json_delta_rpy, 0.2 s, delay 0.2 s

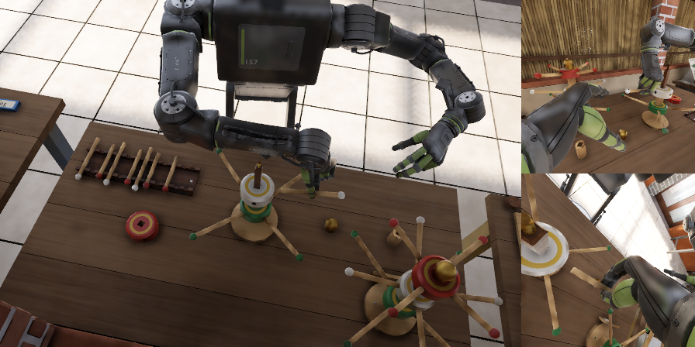R 421 119 231, 38 14 -92, -91 23 -34, 7, tips 14 35 124, 23 57 125, 6 58 126, -10 43 56, -22 41 51. L 336 339 264, 11 -72 -68, -90 22 -38, 96, tips 15 11 124, 24 -105 125, 6 -105 125, -9 -40 66, -22 -39 60. Base. Camera 893 -44 1073, -52 3 -85, -2 100 5

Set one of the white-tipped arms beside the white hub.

{"right": {"position": {"x": -0.2, "y": -0.5, "z": -0.2}, "grip": 0.00, "thumb": {"thumb_x": 1.0, "thumb_y": 1.2, "thumb_z": -0.5}, "index": {"index_x": 0.1, "index_y": 1.0, "index_z": 0.3}}}
